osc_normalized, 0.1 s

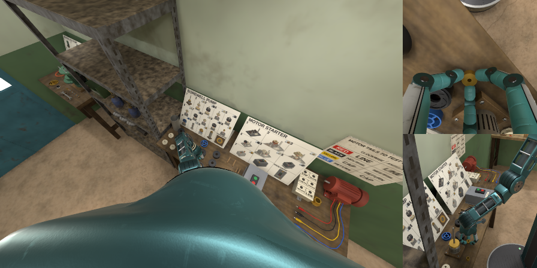R 434 113 15, 0 0 -100, 15 99 0, 20, tips 0 -20 151, 16 9 151, -15 9 151. Base. Camera 97 11 912, 51 9 -85, 17 -99 0

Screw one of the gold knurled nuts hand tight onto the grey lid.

[0.000, 0.000, 0.000, 0.000, 0.000, 0.000, 0.93, 0.000, 0.000, 0.000, -0.006, 0.001, -0.001, 0.000, 0.000, 0.000, 0.000, 0.000, 0.000]
